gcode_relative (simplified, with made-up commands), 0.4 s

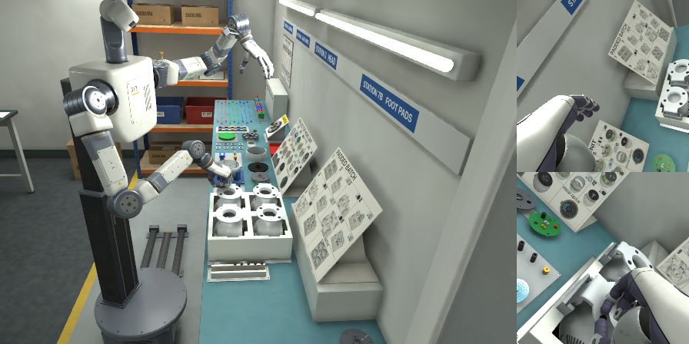R 422 54 162, 3 2 -100, 87 49 3, 0, tips 18 35 107, 19 57 108, 6 44 70, -10 41 63, -21 40 57. L 470 343 572, 0 0 -100, -93 38 0, 96, tips 15 21 118, 21 -114 119, 4 -115 121, -13 -115 117, -28 -113 96. Base. Camera 858 -1173 929, -20 86 -47, 97 24 4

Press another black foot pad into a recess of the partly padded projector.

T1 G91 G1 X0.0 Y0.0 Z0.0 A0.0 B0.0 C0.0 S4.2
T1 M100 (thumb) -0.3 -3.4 0.5
T1 M100 (index) -0.7 4.7 0.5
T1 M100 (ring) 0.1 -0.1 1.2
